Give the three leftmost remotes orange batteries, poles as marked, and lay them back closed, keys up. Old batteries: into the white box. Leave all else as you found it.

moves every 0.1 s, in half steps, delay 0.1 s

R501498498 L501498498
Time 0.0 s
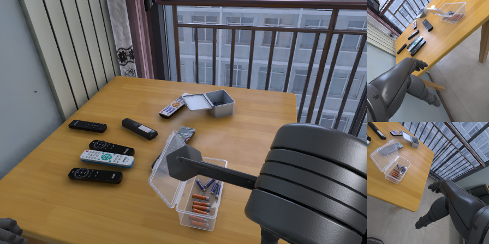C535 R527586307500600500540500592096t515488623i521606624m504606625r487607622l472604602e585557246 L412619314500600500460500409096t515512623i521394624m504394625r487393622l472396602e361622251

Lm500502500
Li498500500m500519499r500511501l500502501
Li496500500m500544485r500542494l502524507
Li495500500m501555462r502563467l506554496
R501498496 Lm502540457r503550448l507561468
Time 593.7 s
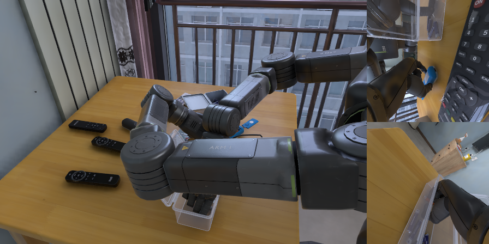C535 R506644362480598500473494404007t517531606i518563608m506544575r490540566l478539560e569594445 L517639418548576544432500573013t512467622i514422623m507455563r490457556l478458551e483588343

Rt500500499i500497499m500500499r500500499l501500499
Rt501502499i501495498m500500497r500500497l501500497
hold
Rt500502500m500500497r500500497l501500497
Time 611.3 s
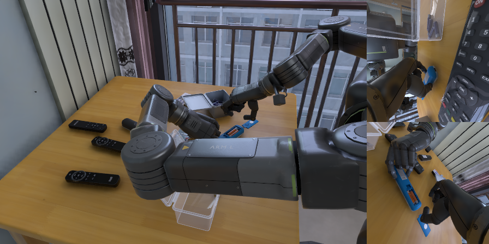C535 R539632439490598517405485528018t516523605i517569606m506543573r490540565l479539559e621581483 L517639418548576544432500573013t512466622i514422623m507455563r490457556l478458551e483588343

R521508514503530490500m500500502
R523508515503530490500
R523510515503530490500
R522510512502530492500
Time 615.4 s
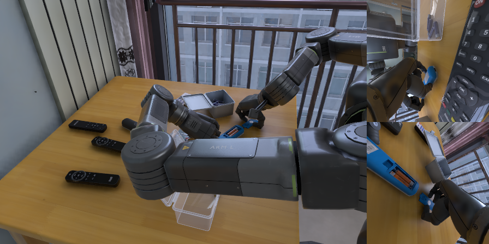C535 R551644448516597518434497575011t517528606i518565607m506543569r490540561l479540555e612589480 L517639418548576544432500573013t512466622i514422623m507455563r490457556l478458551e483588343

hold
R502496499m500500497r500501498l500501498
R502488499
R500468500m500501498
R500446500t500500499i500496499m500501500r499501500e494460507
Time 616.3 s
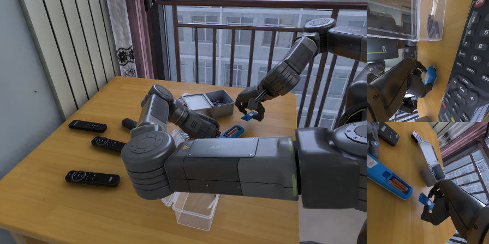C535 R548635445516597518434497575012t517527606i518564608m506544566r490542559l478540554e606580479 L517639418548576544432500573013t512466622i514422623m507455563r490457556l478458551e483588343

R442504447500498500500e418468459
R442504447500496500500e423470454
R456504457e444484464
R479498480
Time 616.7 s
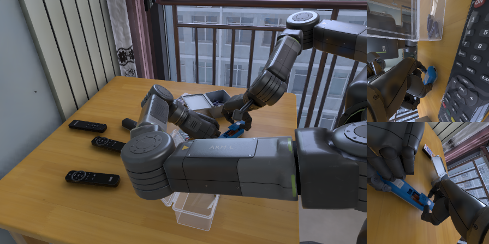C535 R536636434516597518432497573012t517527606i518564608m506544567r490541560l478540554e589573471 L517639418548576544432500573013t512466622i514422623m507455563r490457556l478458551e483588343

R497498495
hold
hold
hold
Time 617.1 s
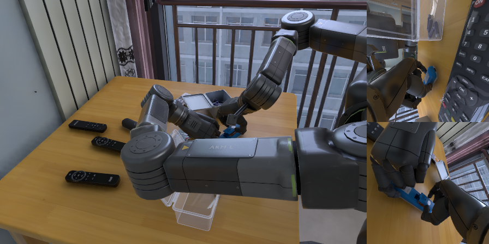C535 R533636431516597518432497573012t517527606i518564608m506544567r490541560l478540554e585572468 L517639418548576544432500573013t512466622i514422623m507455563r490457556l478458551e483588343

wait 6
R501500502
hold
hold
hold
R504502499500498500500
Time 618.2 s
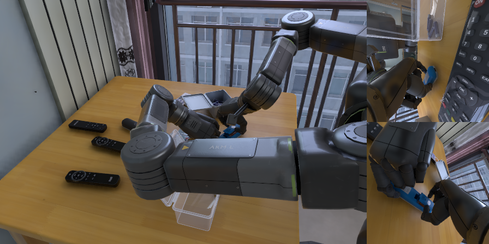C535 R533637432516597518432497573012t517527606i518564608m506544567r490541560l478540554e586572469 L517639418548576544432500573013t512466622i514422623m507455563r490457556l478458551e483588343

R504506499
R504510499500498500500
R502508501
R502506501
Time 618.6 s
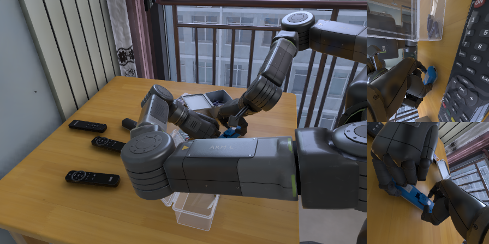C535 R534638432516597519431497572012t517527606i518564608m506544567r490541560l478540554e586573469 L517639418548576544432500573013t512466622i514422623m507455563r490457556l478458551e483588343

Rt500501500r500500501
Ri500499500r500500501
Rt500499500i500501500r500500499
Ri500502500r500500499
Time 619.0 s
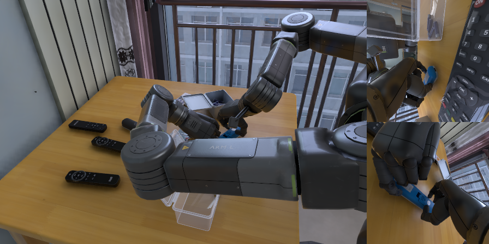C535 R534639432516597519431497572012t517527607i518564608m506544567r490541560l478540555e586573469 L517639418548576544432500573013t512466622i514422623m507455563r490457556l478458551e483588343

Rt499497500i500503500
Rt499496500i499505500m500500501r500500501
Rt500498500i499505500m500499504r500499503l500500502
Rm500499505r500499505l500499504
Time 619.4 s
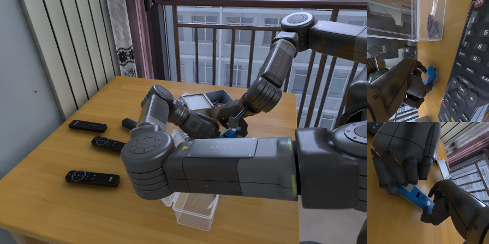C535 R534639432516597519431497572018t517523606i517568608m506544568r490541560l478540555e586573469 L517639418548576544432500573013t512466622i514422623m507455563r490457556l478458551e483588343

R502494499m500500504
R502484499m500500503
R500474500r500500502l501500501
R500478500l501500501
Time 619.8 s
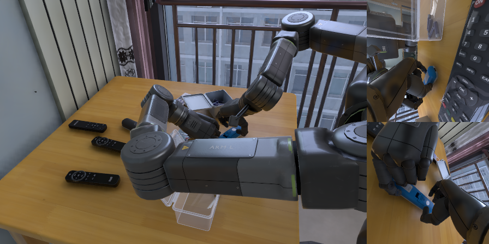C535 R534637432516597518431497572018t517523606i517570608m506543573r490540565l478539558e586573469 L517639418548576544432500573013t512466622i514422623m507455563r490457556l478458551e483588343

hold
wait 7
R502500501t501506500i501494500
R504500501501500502500t500511500i501488500
R504502501t500502499i500498499
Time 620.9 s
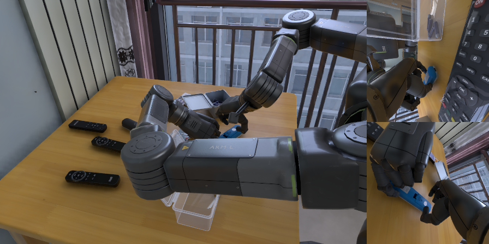C535 R534635432516597519431497572017t517525606i517569608m506543574r490540566l479539559e586572469 L517639418548576544432500573013t512466622i514422623m507455563r490457556l478458551e483588343

R504502501501500502500t500502499i500498498m500500497r500500497l500500498
R503502503502502501500t500498500i500496500m500500501r499500500l500500501
R504502501504502501500t500501501i500496501m500500501r500500501l500500501
Rt500503501i500496501
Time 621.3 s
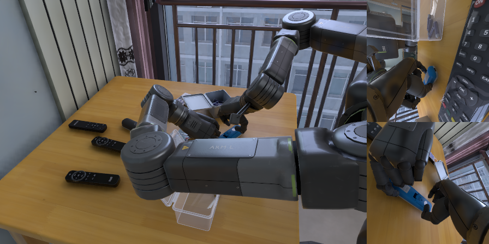C535 R534636432515597520432495573008t517530606i518561608m506543573r490540565l479539559e586572469 L517639418548576544432500573013t512466622i514422623m507455563r490457556l478458551e483588343

R502502501501500502500t500504500
R503502503501500502500t500504500
R504502501t500500499i500498499
R502506501t501502498i501496498m500500498r500500498l500500498
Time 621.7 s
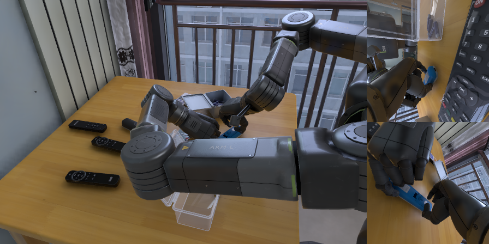C535 R534637433513597521432493573003t517533607i518559608m506543574r490540566l479539560e586573469 L517639418548576544432500573013t512466622i514422623m507455563r490457556l478458551e483588343

R502512501t500501500i500499500m500501500r499500500l501500500
R502516501t500501499i500498499r500500499l500500499
R502514499t500501501i500502501r500500501l500500501e497504497
R502520499m500500501e495506496
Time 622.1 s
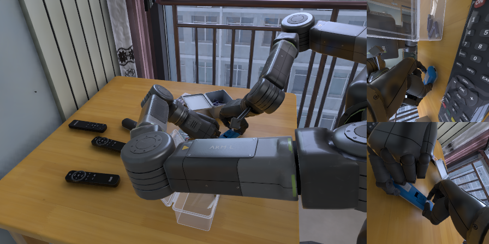C535 R534638433513597521432493573001t518535605i519557607m506544573r490540566l479539559e586574469 L517639418548576544432500573013t513466622i514422623m507455563r490457556l478458551e483588343

R502522499500500500500t500499501
R502522501t500501501i500498500m500500499r500500499l500500499
R502520501t501502501i500497500m500500497r500500497l501500497
hold
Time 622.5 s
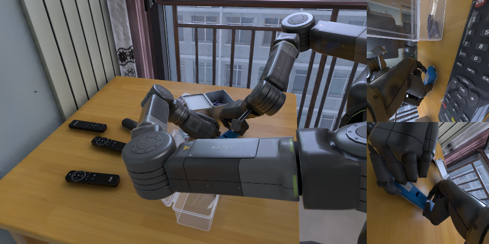C535 R534639433512597522432492573000t517535604i519558605m506544574r490540566l478539559e586574469 L517639418548576544432500573013t513467622i514422623m507455563r490457556l478458551e483588343

Rm500500497r500500497l501501497
Rm500500497r500500497
R502508499t501500502i500499502r500500498l500500499
R502492499t501494504i499505502m500500501r500500501l500499501
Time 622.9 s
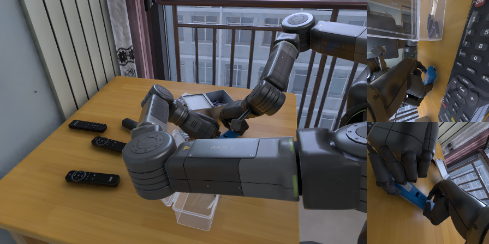C535 R534640433512597521432492573000t517536603i519557605m506544569r490540562l479540556e586574469 L517639418548576544432500573013t513466622i514422623m507455563r490457556l478458551e483588343

R502474499t500490503i498511502m500500502r500500502l500500502e497474497
R502460499t500490502i498513502m500501503l500500502e497452497
R502460499t500492501m500500502r500500502l500500502e495450495
R502478499t500496500m500500503r500500502l500500502
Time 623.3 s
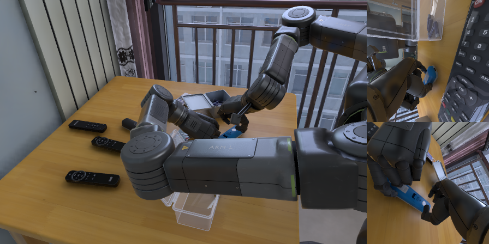C535 R534633433513597521432493573016t517526606i517569608m506544572r490540564l479539558e586567468 L517639418548576544432500573013t512466622i513421623m507455563r490457556l478458551e483588343

Rr500500502
hold
Rr500500501
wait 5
R522480525494474498500t499494500i499505500 L505504497t509463479i510553479m500499499
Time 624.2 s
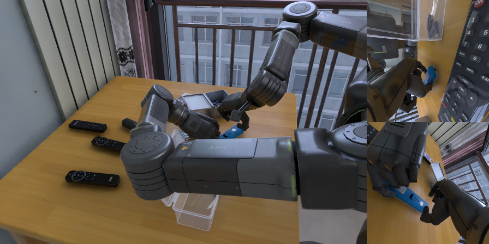C535 R534633433513597521432493573018t517524606i517570608m506544574r490540566l478539559e586566468 L517639418548576544432500573013t512466622i513421623m507455563r490457556l478458551e483588343

R542458551486448496500t498489504i498511504 L505498497t506473488i507539489
R556444567483434495500t498486510i498514510e678452578 Lt502490497i502514499m500501500
R557446565483432493500e687460558 Lt499500500i496500499m500501501
R553448562486432492500 Lt499500500i488497499
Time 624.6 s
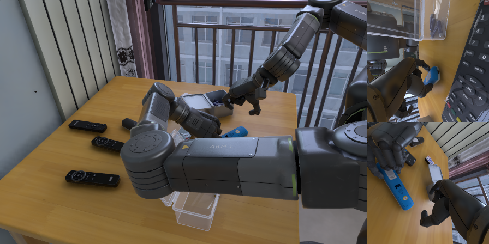C535 R542625442509598517411501545037t515512613i515583615m506544574r490540566l478539559e607560479 L517638418547577543432501573014t512468623i522422625m507455563r490457556l478458551e483587343

R550448561486434490500t499498502 Lt501500499i496497499
R548448559489436489500t500499501 Lt501500499i498498500
R548448559489436489500 Lt502506500i499495500m500500502r500501501l500501501
R548448559491436487500 L498500491t503514501i500494501m500501505r500500503
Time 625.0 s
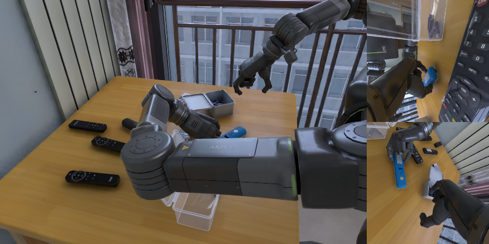C535 R554614456510599512401511495041t515508617i515585618m506544574r490540566l478539559e645556483 L517639418547577543432500573019t512471622i514417624m507456564r490457556l478459551e483588343

R548448559494434486500 L493502481500498500500t503515502i501497501m500500506r500501504l501502505
R550448559496432484500 L488502476500496500500t502509501i501501501m500500506r500503505l501501504
R549448557497434482500 L490502476500496500500t501498501i501505501m499500506r500503508l501501507
R549448555498434483500 L494502484i501507501
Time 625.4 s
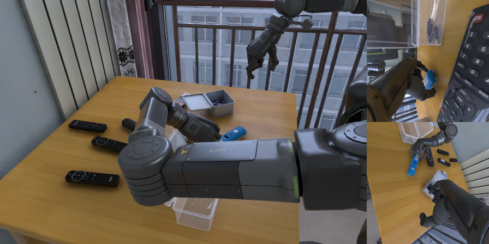C535 R564603469514598514415519452041t515508617i515585618m506544574r490540566l478539559e653557482 L515640414546577544431500572032t515483624i515416625m506456572r490460563l479461556e482588338

R546450552500436484500e485484502 L498500493
R532468534501456488500 Lt500497500i500505500m500500501l500500501
R513486512 Lt500497500i500505500
Lt500497500i500505500
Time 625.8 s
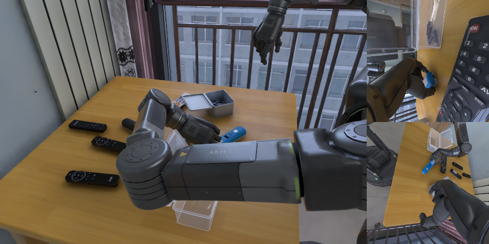C535 R570596477516597518435525428041t515508617i515585618m506544574r490540566l478539559e651555482 L515640414546577544431500572024t515479624i515423626m506456574r490460566l479461560e482588338

Lt500497500i500506500
R501500498501500498500 Lt500501500i500506500
Lt500497499i500504499r500500499
Lt501492498i501507498m500500498r500499498l500500498
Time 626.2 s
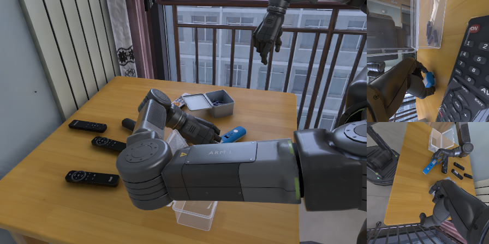C535 R570596477517597519435525428041t515508617i515585618m506544574r490540566l478539559e651555482 L515640413546577544431501572023t515479625i515426626m506456574r490460566l479461560e482588338

Lt501486497i501510498m500500497r500500497l501500497
Lt501488498m500500497r500500497
Li501511498m500500497r500500497l501499497
Lm500500497r500500497
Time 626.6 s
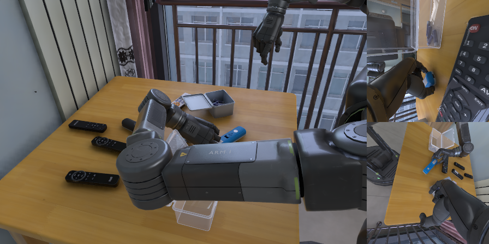C535 R570596477517597519435525428041t515508617i515585618m506544574r490540566l478539559e651555482 L515640414546577544431501572020t515477624i515426625m506456571r490460563l479461557e482588338

Lm500500497r500500497l500500498
Lm500500497r500500497l500500498
hold
Lm500500497r500499497l500499498
R499496496
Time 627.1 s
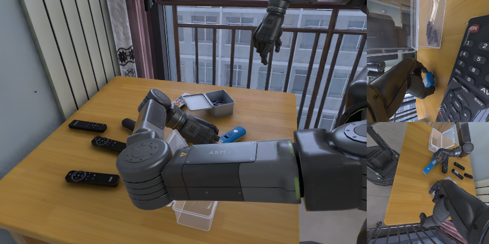C535 R570596477517597519435525428041t515508617i515585618m506544574r490540566l478539559e651555482 L515640414546577544431501572020t515477624i515426625m506456567r490460559l479460553e482588338

Lm500500497l500499498
Lm500499498r499499499
hold
hold
L501484498t501491498i501510498r500499499
